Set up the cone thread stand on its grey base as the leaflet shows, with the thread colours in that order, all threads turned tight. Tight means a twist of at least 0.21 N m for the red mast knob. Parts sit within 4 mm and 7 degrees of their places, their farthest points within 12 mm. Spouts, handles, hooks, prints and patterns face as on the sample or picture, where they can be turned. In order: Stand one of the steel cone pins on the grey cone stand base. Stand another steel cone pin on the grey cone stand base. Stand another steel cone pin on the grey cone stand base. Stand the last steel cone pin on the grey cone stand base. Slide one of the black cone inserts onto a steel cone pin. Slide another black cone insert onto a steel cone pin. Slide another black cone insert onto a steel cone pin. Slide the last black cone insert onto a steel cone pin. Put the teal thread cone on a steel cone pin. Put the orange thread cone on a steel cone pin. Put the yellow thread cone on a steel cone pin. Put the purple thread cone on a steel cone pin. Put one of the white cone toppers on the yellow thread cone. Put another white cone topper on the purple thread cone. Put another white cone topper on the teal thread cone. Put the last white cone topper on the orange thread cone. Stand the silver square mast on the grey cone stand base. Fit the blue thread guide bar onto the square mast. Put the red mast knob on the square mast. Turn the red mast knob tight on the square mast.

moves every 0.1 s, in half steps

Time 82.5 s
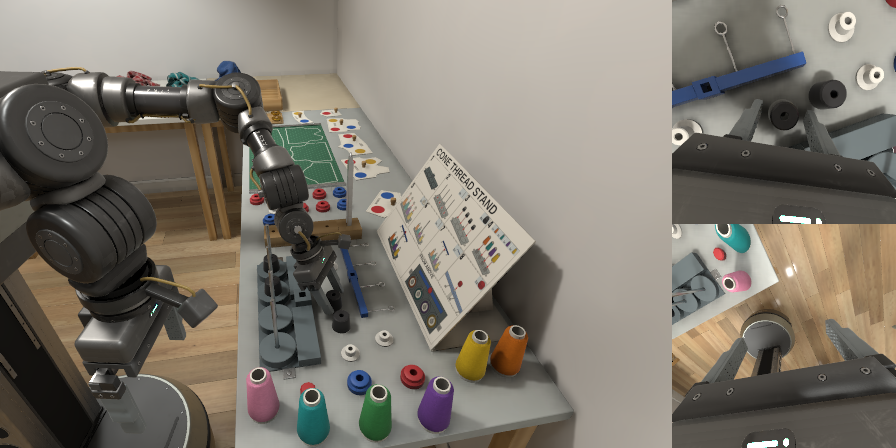C535 R449602320500600500496500400110e411522273 L501663410540591486467500406058e448568466

L500500500500500500460
L500498500500500500460
L500498500500500500460
hold
L500496500
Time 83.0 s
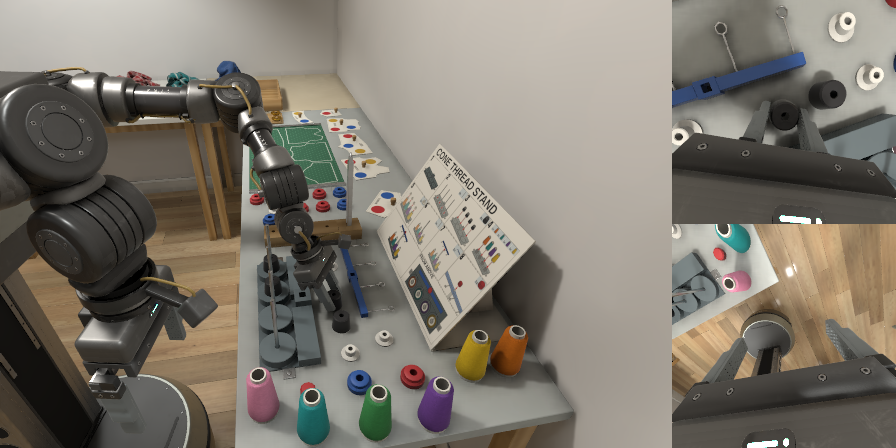C535 R449602320500600500496500400110e411522273 L501663410540591486466500406038e448568466

L500480500
L497460501
L486434495e499446504
L473418489
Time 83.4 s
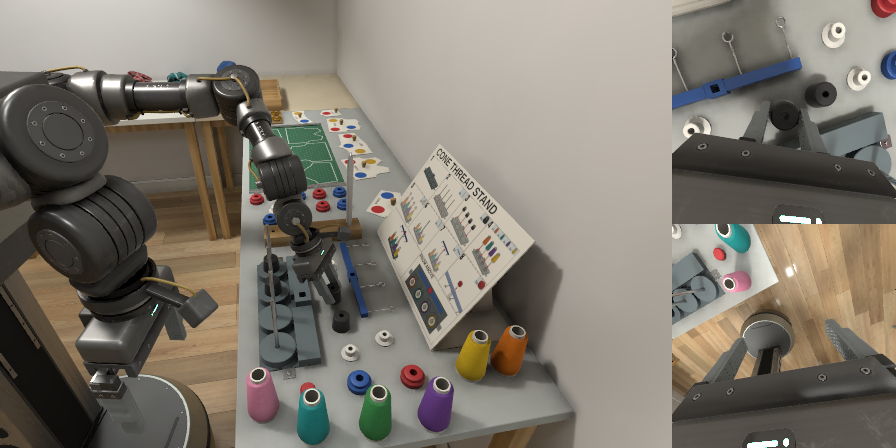C535 R449603320500600500496500400110e411522273 L500656410540591486467500406038e448562467

L461410483
L450412478
L442412475
L437416472
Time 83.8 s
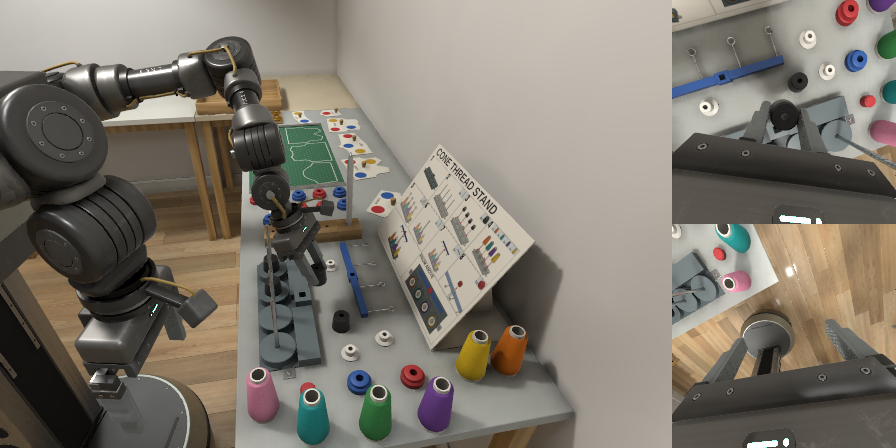C535 R449603320500600500496500400110e411522273 L491638405540590486466500406038e446549468

L431420470
L429428469
L429440469e485442473
L435458471
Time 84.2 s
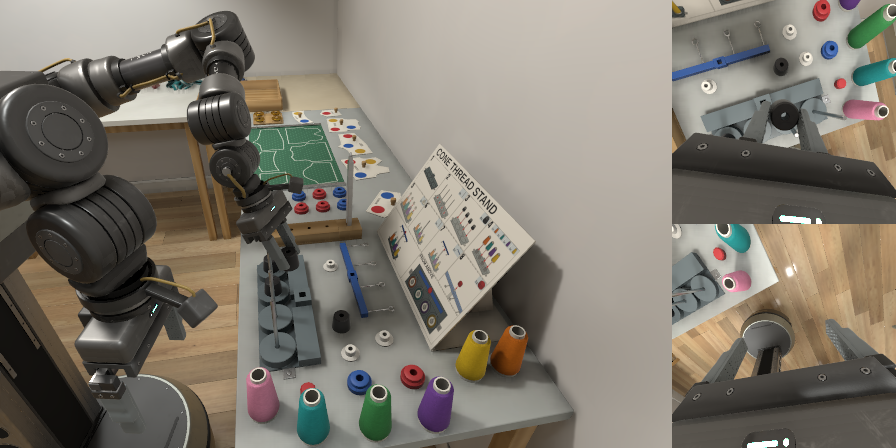C535 R449602320500600500496500400110e411522273 L477623399540590486466500406038e443537465

L451486476
L468510486
L486514495
hold
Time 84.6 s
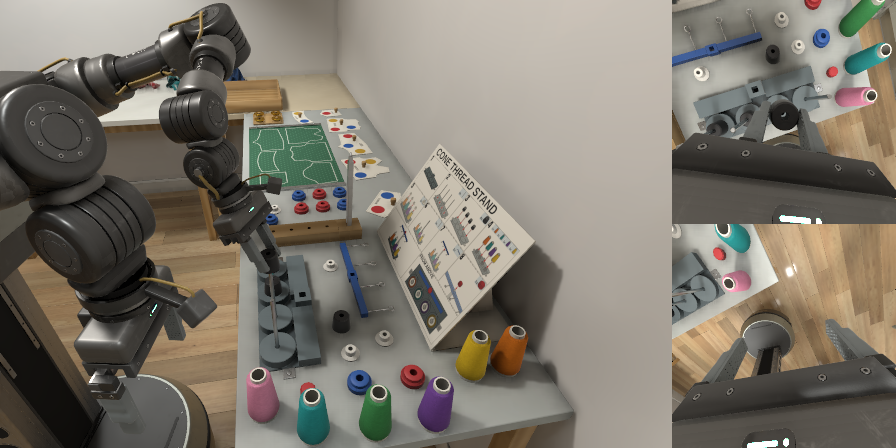C535 R449603320500600500496500400110e411522273 L470623396540591486466500406038e443534461

L500502500
hold
hold
L500504500
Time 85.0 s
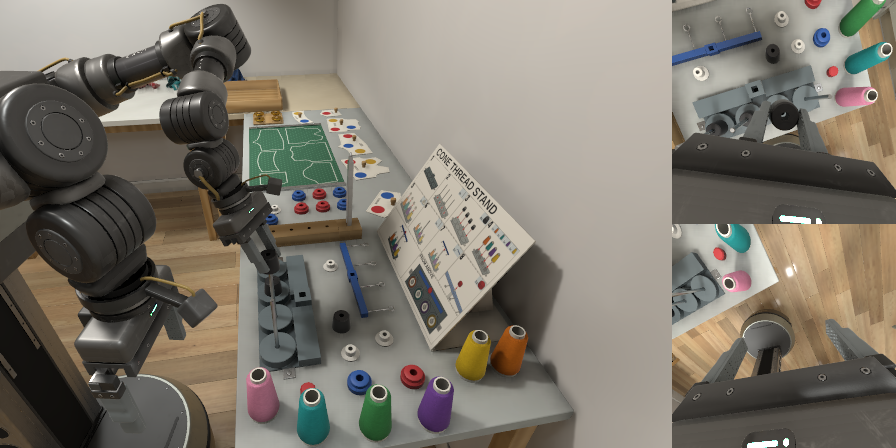C535 R449602320500600500496500400110e411522273 L470623396540591486466500406038e443535461

L500512500
L499518502
L499524502
L500534500
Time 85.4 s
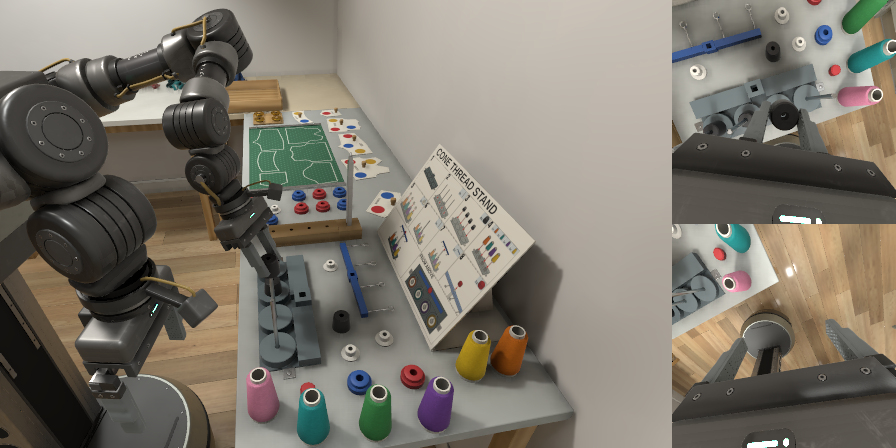C535 R449602320500600500496500400110e411522273 L470626396540591486466500406038e444537460

L500544500
L500560500
L500572500
L500582500
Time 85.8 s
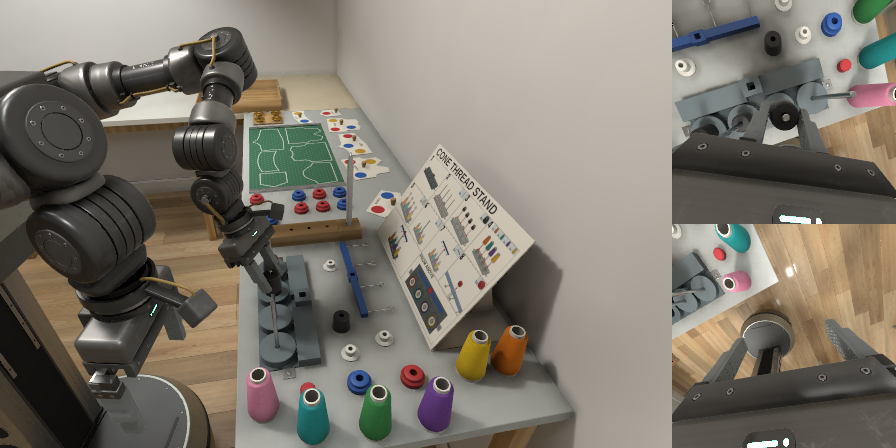C535 R449602320500600500496500400110e411522273 L470638396540591486466500406038e446546459

L499580502e509558490
L499576502e507552490
L499568502
L498554499
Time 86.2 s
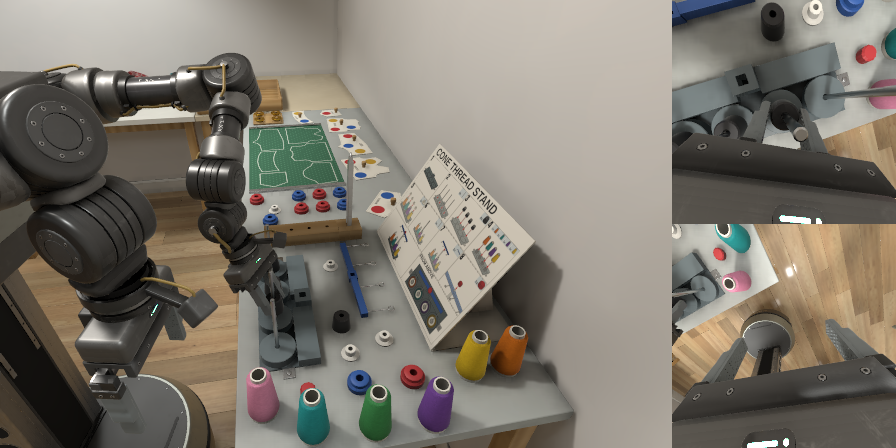C535 R449603320500600500496500400110e411522273 L470653396540591486466500406038e448557457

L498538499
L500518500
hold
hold
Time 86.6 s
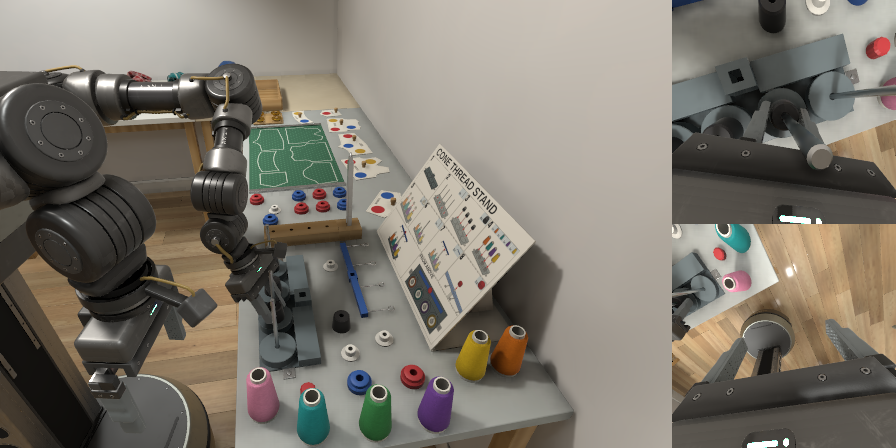C535 R449602320500600500496500400110e411522273 L470658396540591486466500406038e448561457

hold
L499504502500500500514
hold
hold
hold
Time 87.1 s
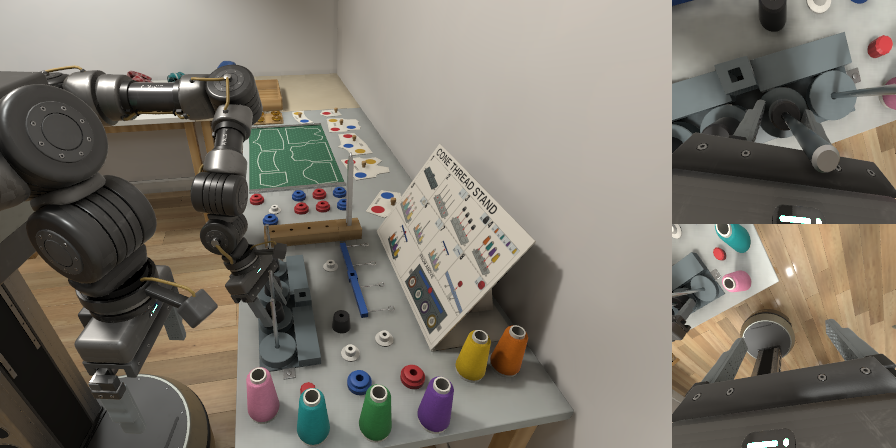C535 R449603320500600500496500400110e411523273 L470659396540591486466500406052e448562457

L500496500
L500484500
L500470500
L500452500
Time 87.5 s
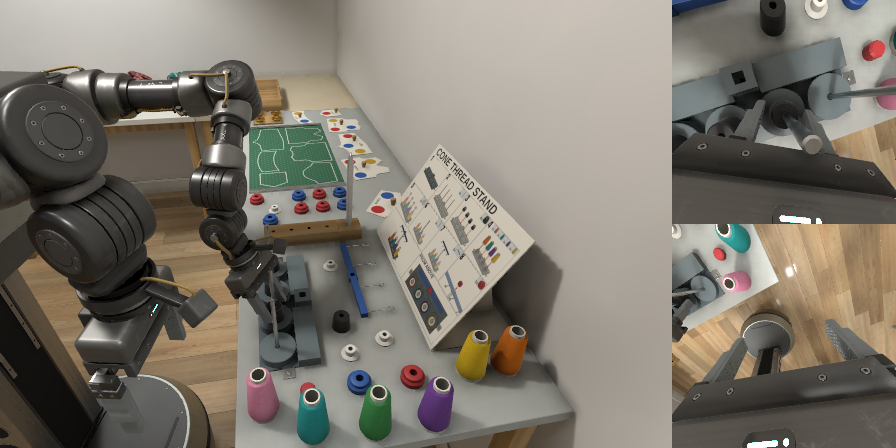C535 R449602320500600500496500400110e411522273 L470655396540591486466500406052e448559457

L500440500
L500426500
L502420501
L517414500
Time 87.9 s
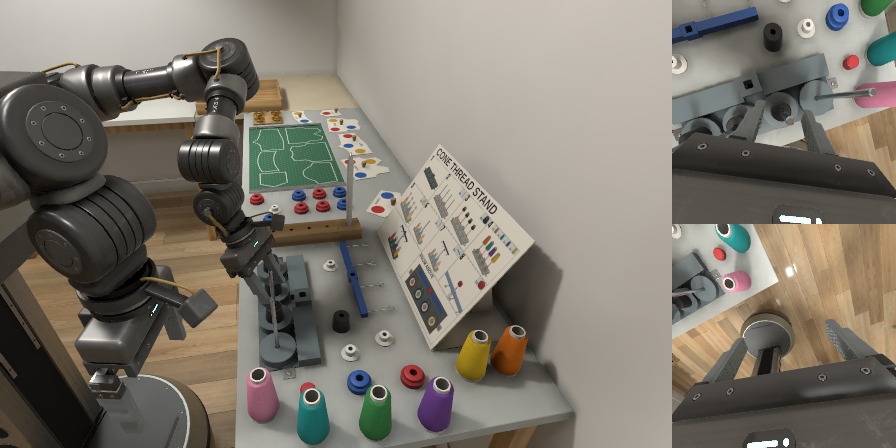C535 R449602320500600500496500400110e411522273 L470640396540590486466500406052e447549459

L540418498e487440508
L573450496
L597490495500500500506
L608530493
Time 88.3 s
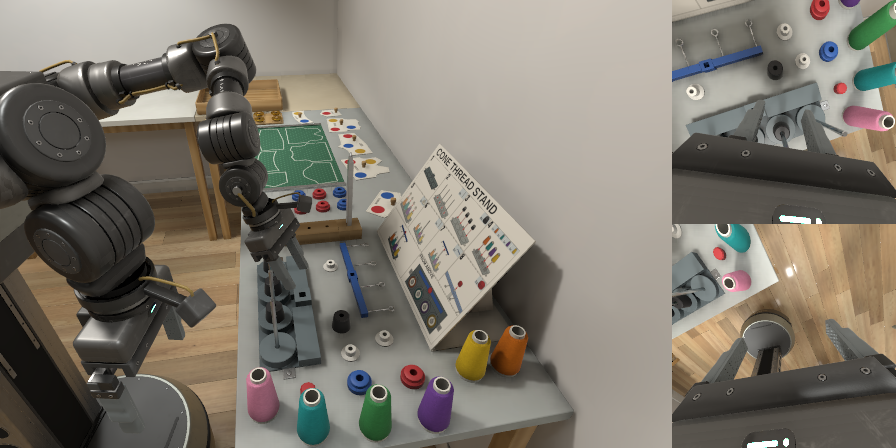C535 R449602320500600500496500400110e411522273 L485632395540591486467500406052e445543460

L604552496500500500500
L593572495
L577576496
L552572499
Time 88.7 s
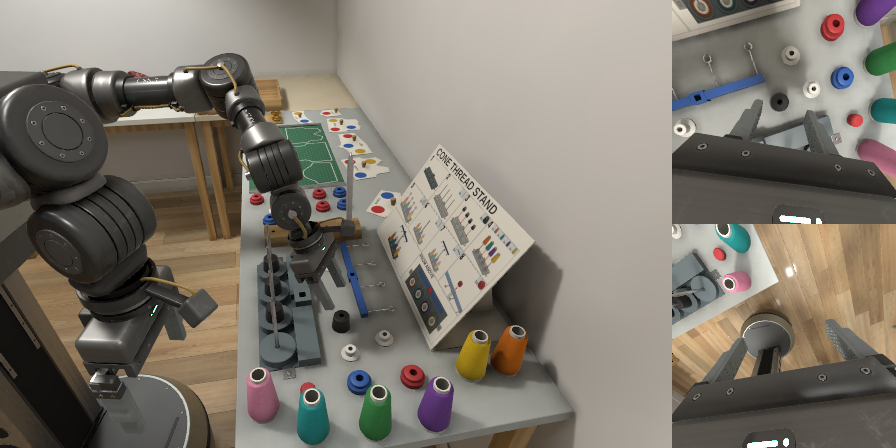C535 R449603320500600500496500400110e411522273 L503646395539591486467500406058e447555453

L528558497
L510534499
hold
L500500500
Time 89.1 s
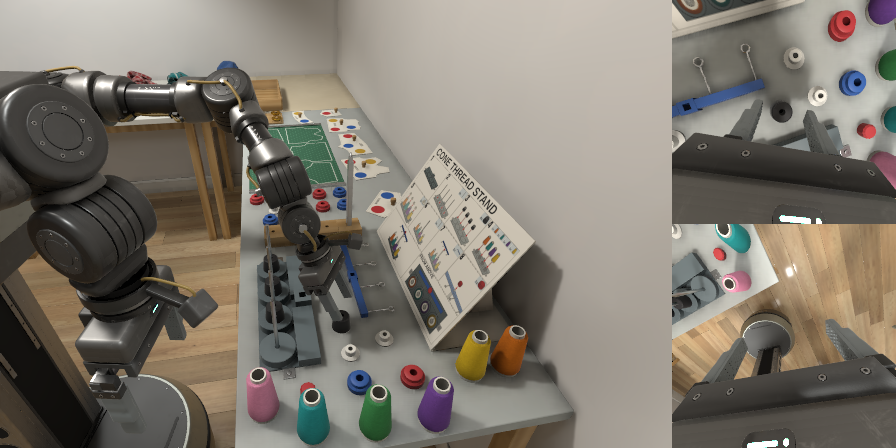C535 R449602320500600500496500400110e411522273 L505651395540591486467500406058e448562451

hold
hold
L500514500
L500530500
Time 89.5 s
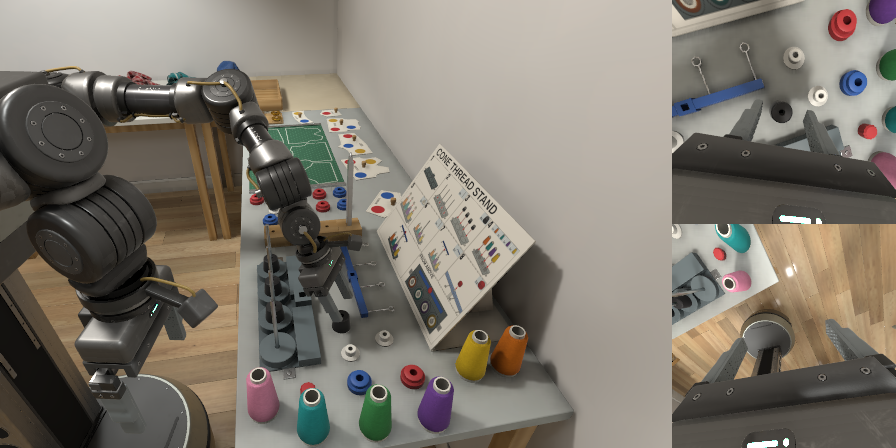C535 R449602320500600500496500400110e411522273 L505653394540591486467500406058e448562451

L500544500
L500550500
L500544500e499526487
L499532502
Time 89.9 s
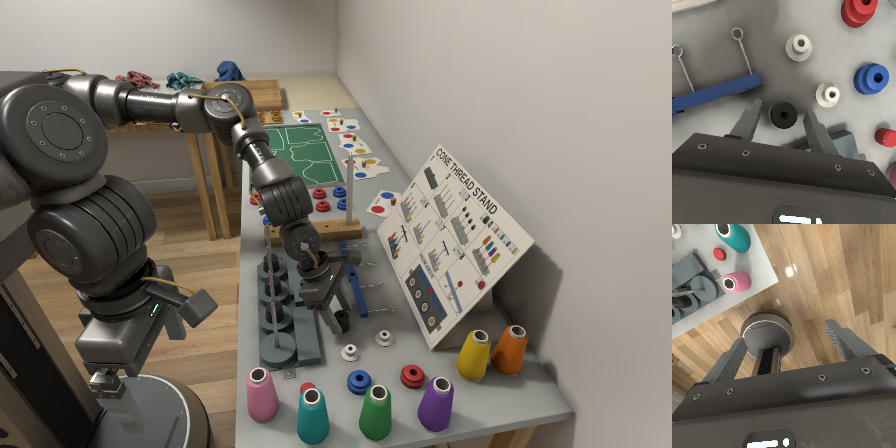C535 R449602320500600500496500400110e411522273 L506662394540591486467500406058e447569449

L500514500
hold
hold
L500500500500500500460
L500500500500500500460
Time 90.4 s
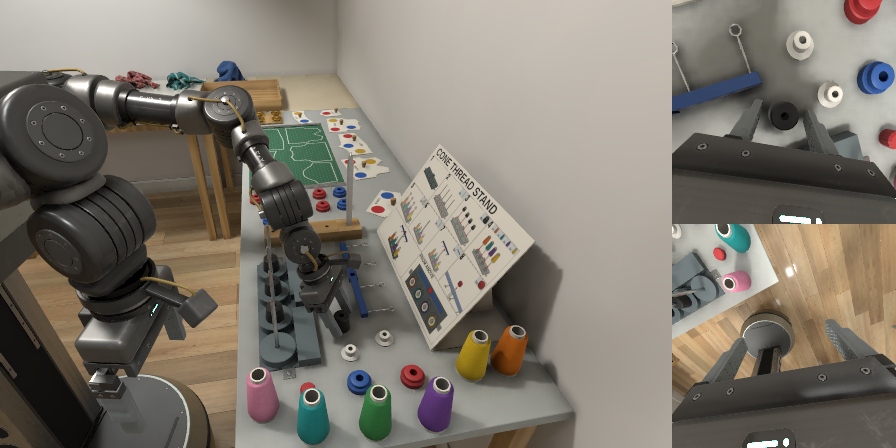C535 R449603320500600500496500400110e411522273 L506663394540591486467500406058e447570448

L500500500500500500460
L500498500500500500460
L500498500500500500490
L500498500500500500490
L498496499500500500490
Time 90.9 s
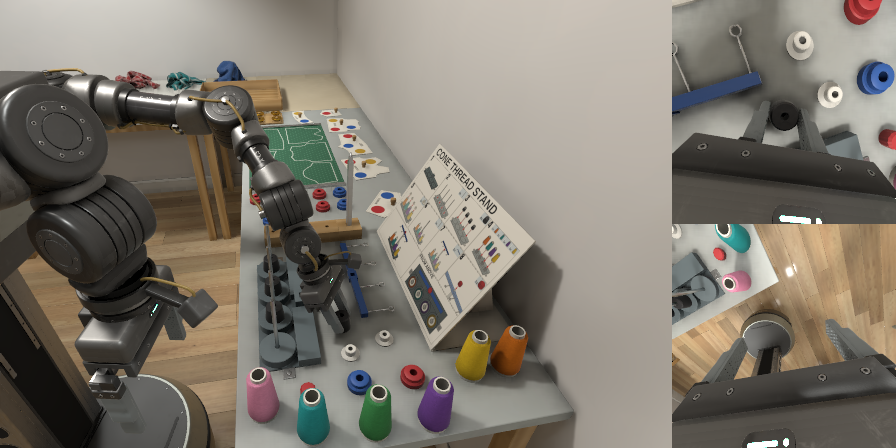C535 R449603320500600500496500400110e411522273 L506663394540591486467500406038e447570448

L500480500
L497460501
L486434495
L473418487
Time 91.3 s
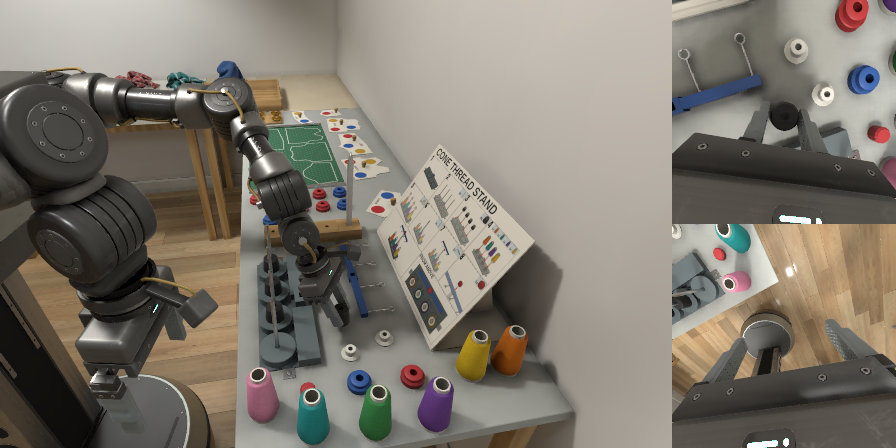C535 R449603320500600500496500400110e411522273 L505656394540591486467500406038e448564450

L460408478
L447412471
L439414466
L435420464
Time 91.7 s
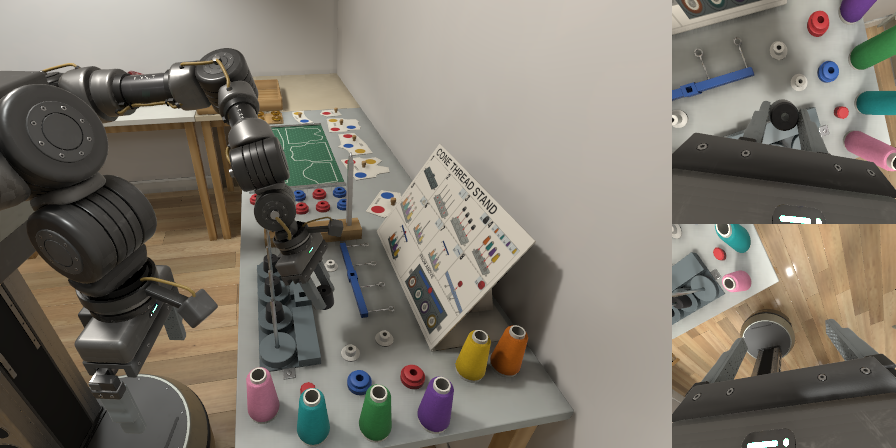C535 R449603320500600500496500400110e411522273 L495638389540590486467500406038e447551451

L432422461e485436480
L429428459e482438473
L428440461
L432456461
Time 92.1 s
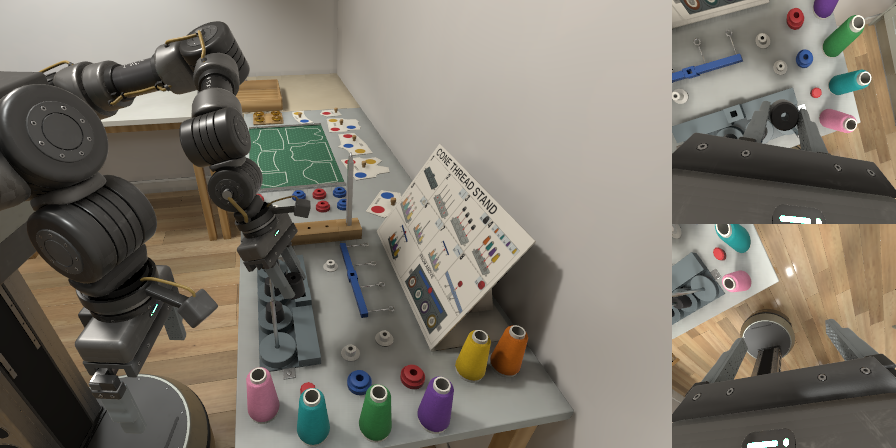C535 R449602320500600500496500400110e411522273 L481624380540590486467500406038e443539446

L449484473
L466508482
L486514493
L497508498
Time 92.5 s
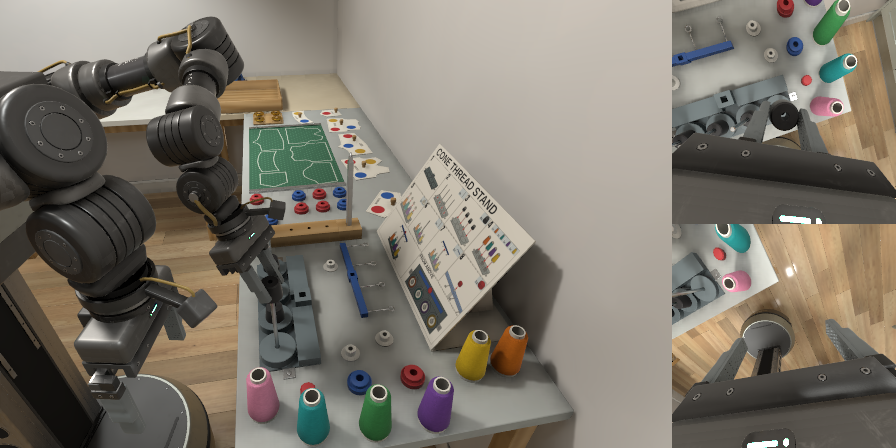C535 R449603320500600500496500400110e411522273 L473623376540591486467500406038e442538442

L500502500
hold
hold
L500506500
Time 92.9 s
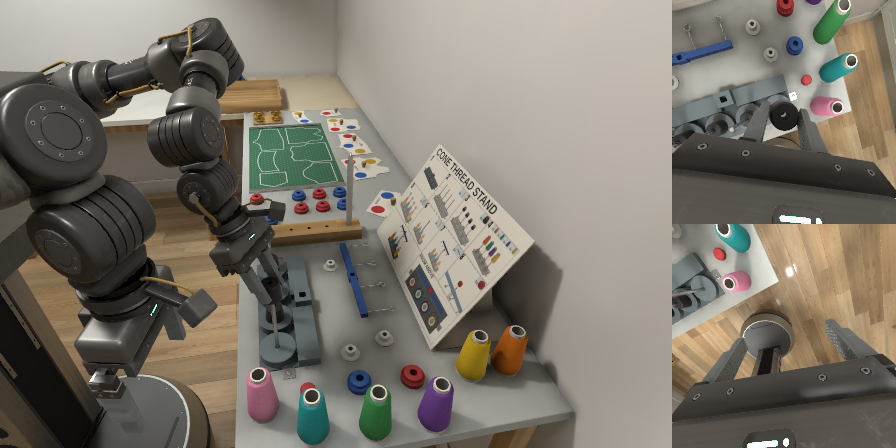C535 R449602320500600500496500400110e411522273 L473623376540591486467500406038e442538442

L500512500
L500518500
L500522500
L500534500
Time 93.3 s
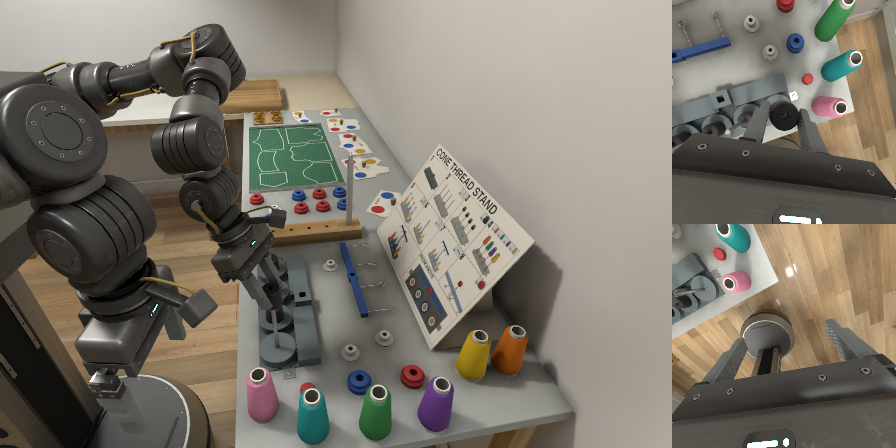C535 R449602320500600500496500400110e411522273 L474627376540591486467500406038e443540442

L499546502
L499562502
L500572500
L500580500
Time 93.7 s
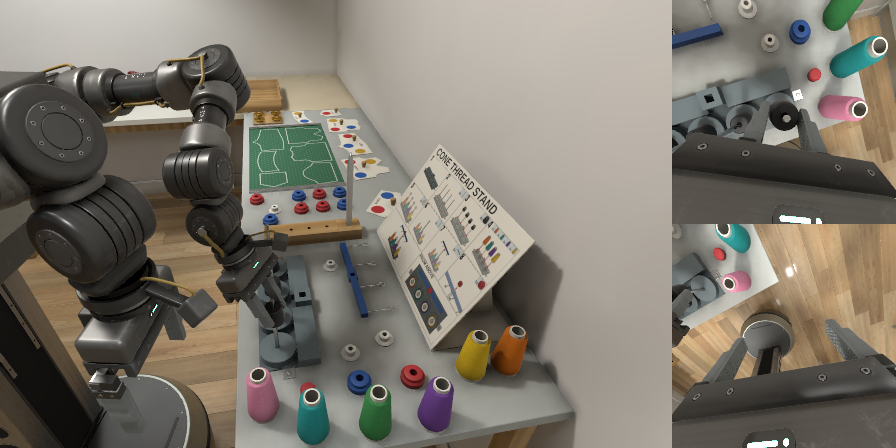C535 R449602320500600500496500400110e411522273 L473640376540591486467500406038e445549441

L500582500e505552489
L499578502e504552491
L497568501e503550492
L497552501e502542497
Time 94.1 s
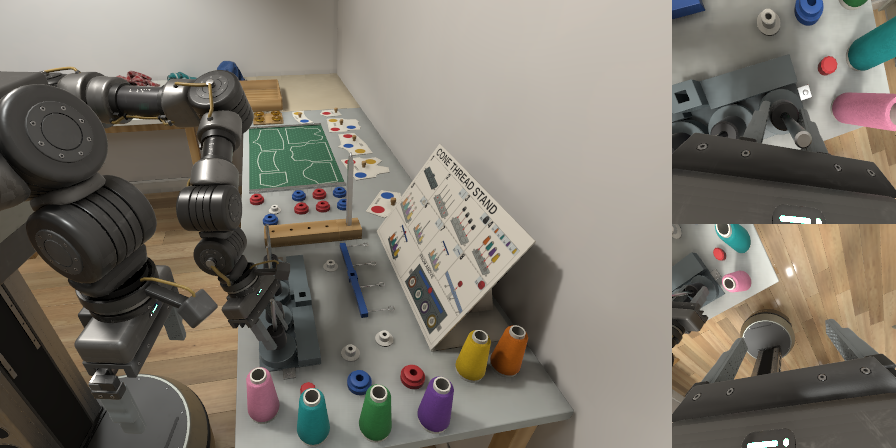C535 R449603320500600500496500400110e411522273 L473655376540591486467500406038e446560439

L500534500e501526496
L500516500
hold
hold
hold
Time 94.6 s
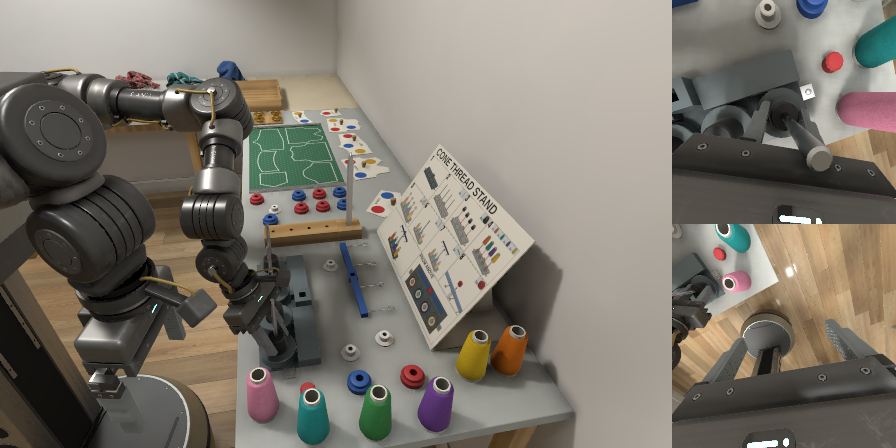C535 R449602320500600500496500400110e411523273 L473658376540591486467500406039e446563438

L499504502500500500514
hold
hold
hold
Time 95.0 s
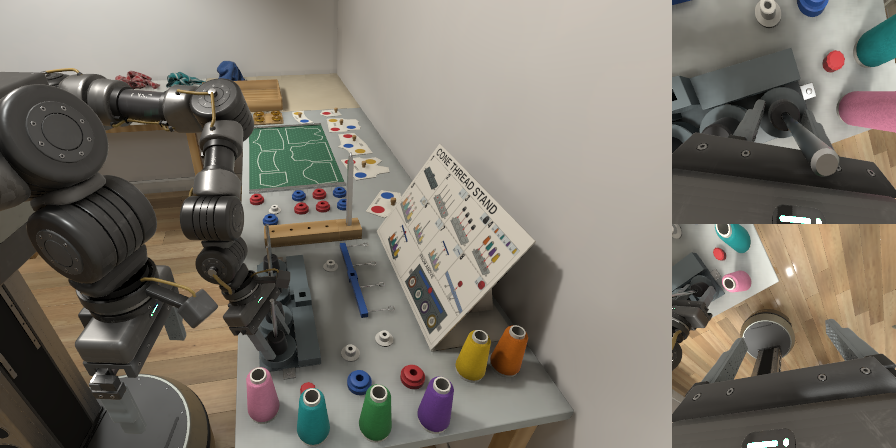C535 R449603320500600500496500400110e411523273 L473659376540591486467500406053e446564438

L500496500
L500484500
L500470500
L500452500
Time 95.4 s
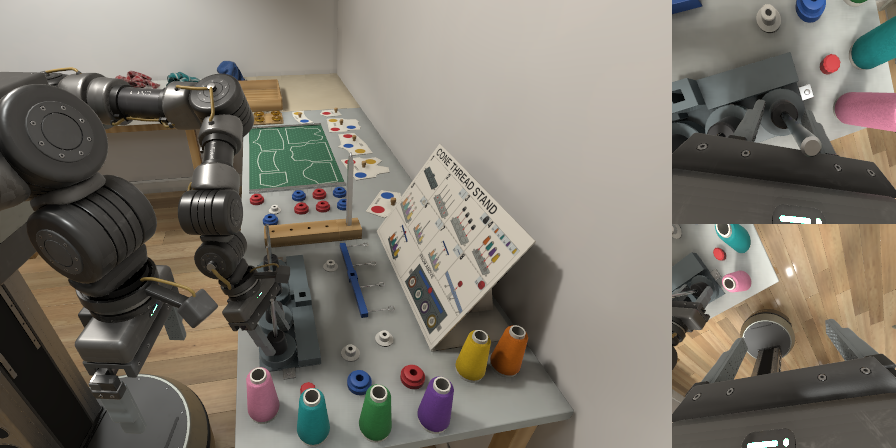C535 R449603320500600500496500400110e411523273 L473655376540591486467500406053e446561439

L500440500
L500426500
R500498500500498500460 L499418502500502500500
R507490504500494500460e498482511 L497404505500516500500
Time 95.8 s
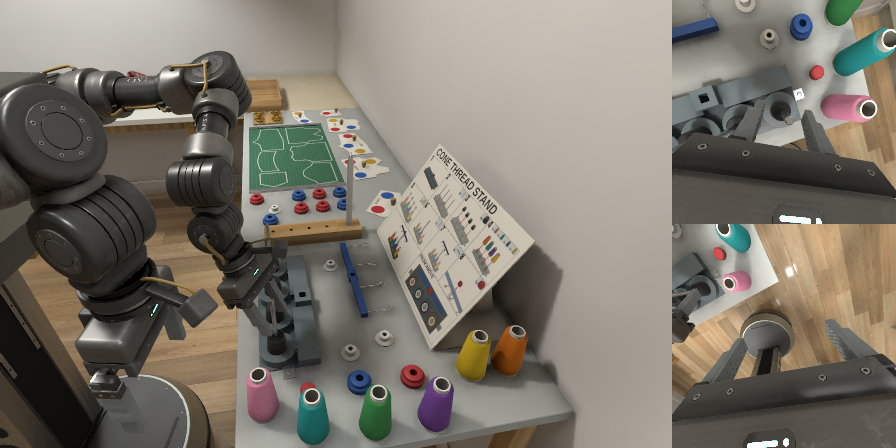C535 R449602320500600500497500400110e411523273 L473640376540590485465500406053e445552441

R516484508500486500460e499468523 L495394511500530500500
R535494516500476500500e510470538 L489390527500540500500
R552510523500470500472e528488545 L483398544502542501500
R563528525500466500500 L477410559499542502500
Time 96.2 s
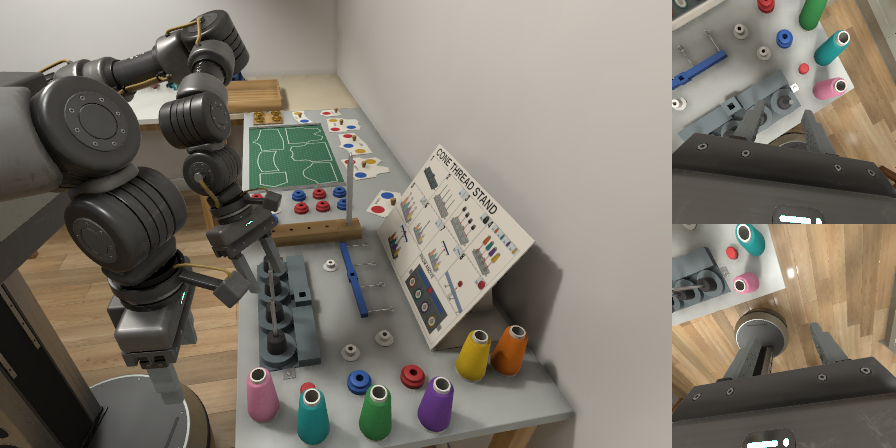C535 R457602323499600500514500401070e413518279 L470618382535591476441501419053e443536454

R563536525498464499500 L472424573499540502500e478444615
R561542524498462499500 L468440587502540501500
R558542525501462498500 L462450595502542501500
R556544524501464498500 L461464601499542502500
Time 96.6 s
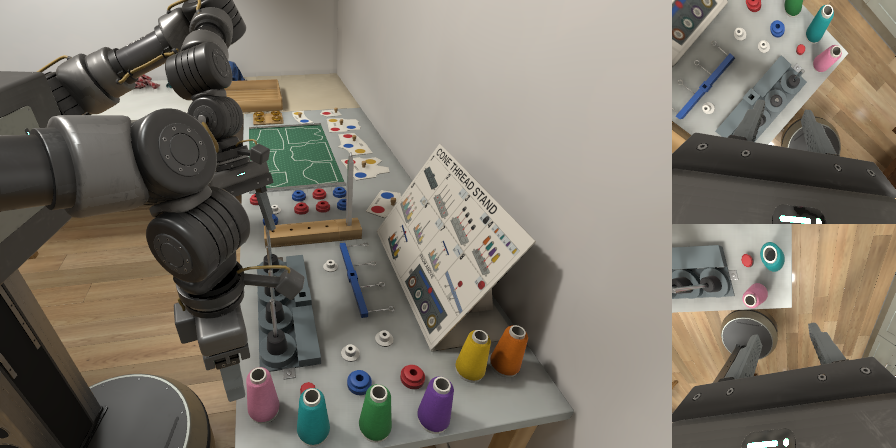C535 R469611328499600500539500408067e423522289 L464606400526591467421501439053e438527478

R556546524501464498500 L461474604499542502500
R556548524500464500500 L462486607499540502500
R556550521498462499500 L461494609502540501500
R553550521499462497500e536546546 L458502609502542501500e440518614
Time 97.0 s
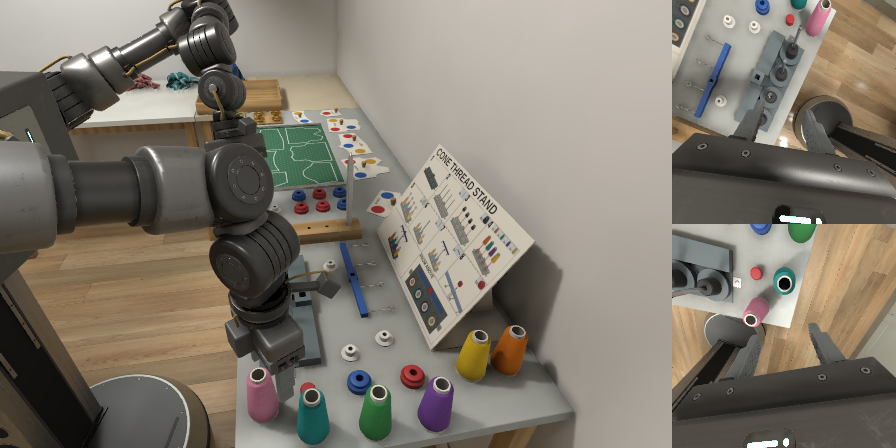C535 R481621333499600500562500421067e431529300 L455603421516591461407501464053e428529504

R551548520501464498500e533548544 L459508607502542501500e437520605
R550550519501466498500e532550546 L458512605499540502500e435528596
R547548517500468500500e528550545 L462518600501538503500
R533540515498474499500e521546533 L469522578501530503500
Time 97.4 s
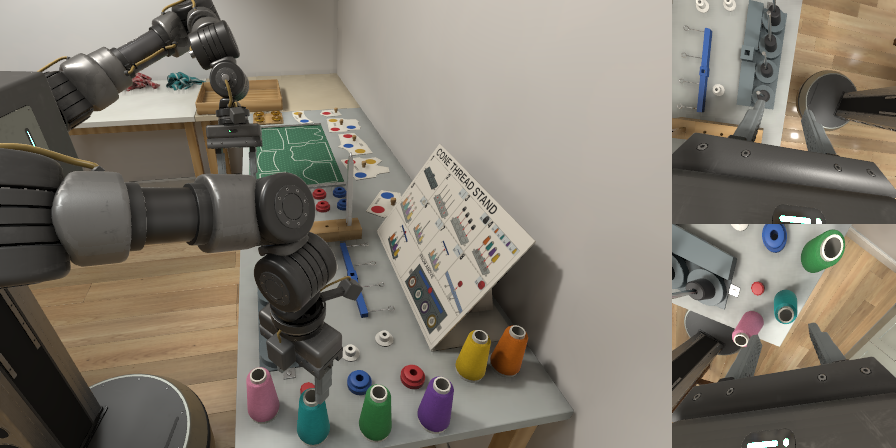C535 R490630337499600500578501438067e437539309 L447606442504591458400500490053e415534524

R522530510500480500500 L479522556502522501500
R511518502 L489512527500512500500
R504506498501496498500 L496504507
hold
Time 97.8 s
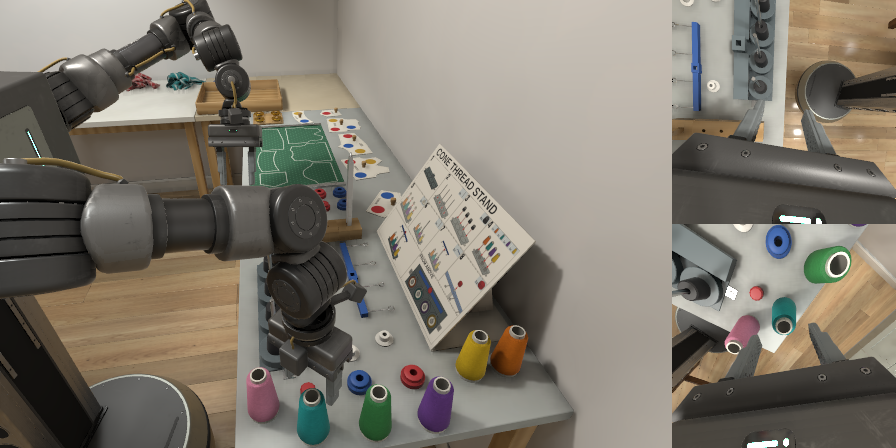C535 R492634338500600500583500444067e439544312 L445608447501590457400500498053e411537529

hold
hold
R500518500
R498540499
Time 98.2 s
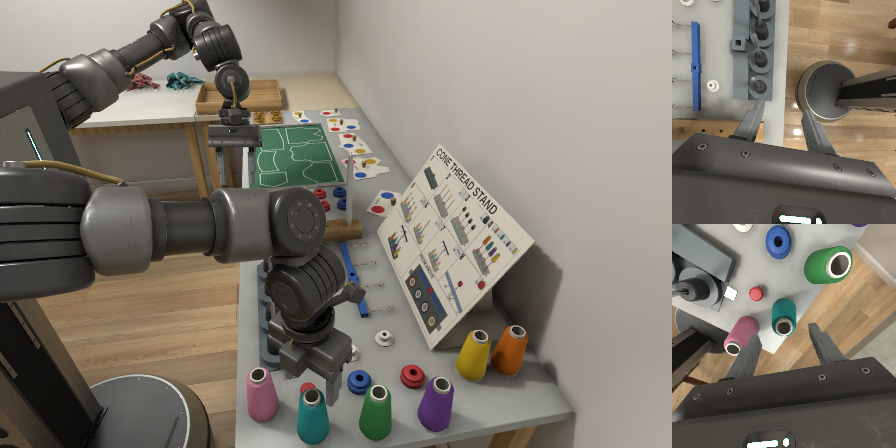C535 R492636338500600500583500444067e439544312 L445608447501590457400500498053e411537529

R498562499
R500570500
R500564500 L500500500
R500544500
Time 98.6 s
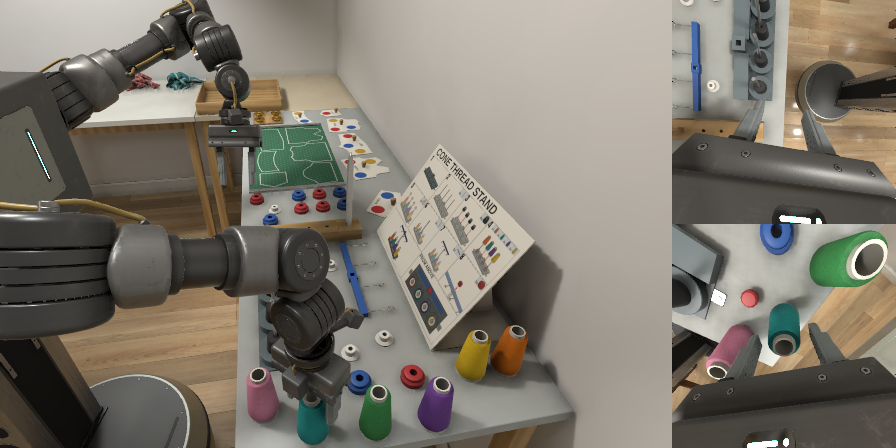C535 R492649338500600500582500443067e441553312 L445608447501591457400500498053e411537529

R500522500
hold
hold
R498500499500500500460
R498500499500500500460
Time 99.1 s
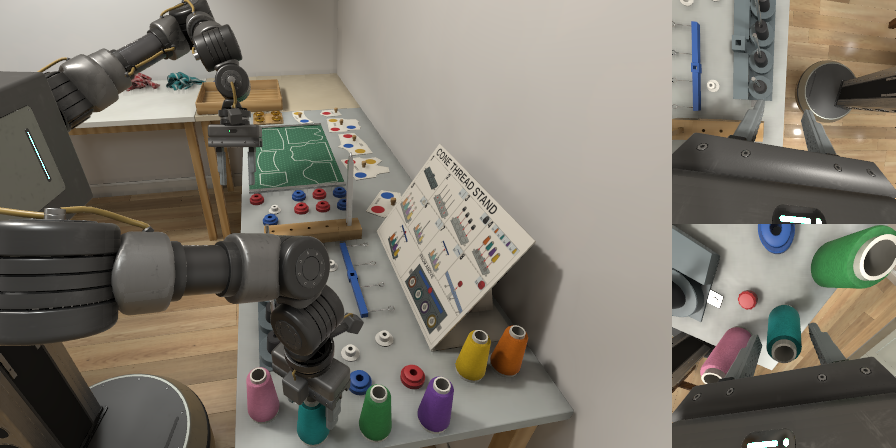C535 R492650338500600500582500443066e441555312 L445608447501590457400500498053e411537529

R500500500500500500460
R500500500500500500460
R500500500500500500490
R500500500500500500490
R500496500500500500490
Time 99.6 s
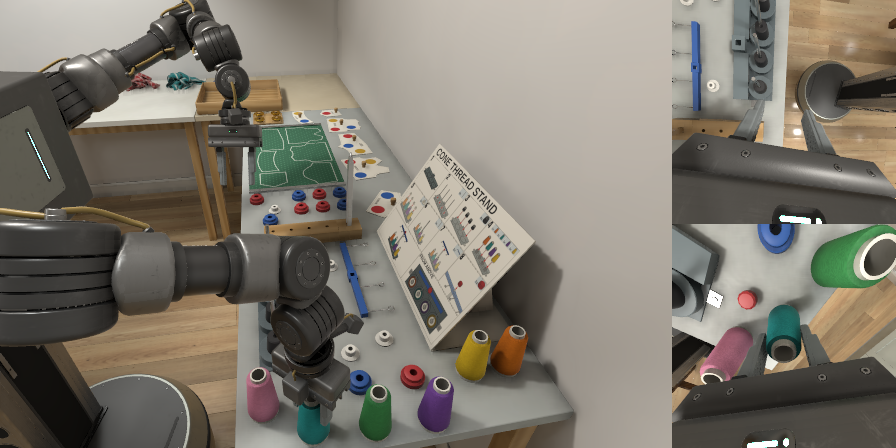C535 R492650338500600500582500443045e441555312 L445608447501590457400500498053e411537529

R500480500
R498460503
R493438522500492500500
R486426546500482500500
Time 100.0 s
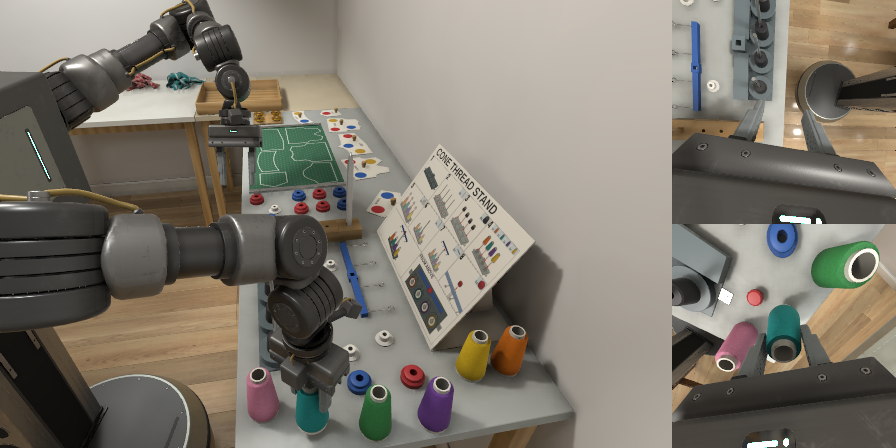C535 R491642340500600500584500446045e440550312 L445608447501591458400500498053e411537529

R475426570500476500500e493438532
R464434582500474500500
R451442583500472500500
R439444577500472500500
